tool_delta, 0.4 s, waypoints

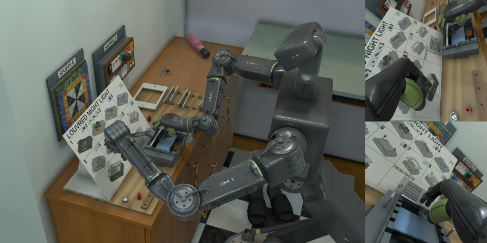R -79 1105 1365, -54 82 21, -75 -58 31, 11, tips 15 34 125, 24 60 126, 6 60 126, -10 41 61, -21 39 56. L -187 1038 1153, 0 100 0, 18 0 -98, 0, tips 21 -44 80, 18 -46 124, 6 -44 74, -10 -40 66, -23 -39 60. Base. Camera 1181, 1 61 80, 100 -2 0

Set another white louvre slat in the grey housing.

R372504442525496509496t500502500i500498500m501498500r500500505l500500504 L500500500t501499500i500498500m500501500r500500500l500500500 B500500500
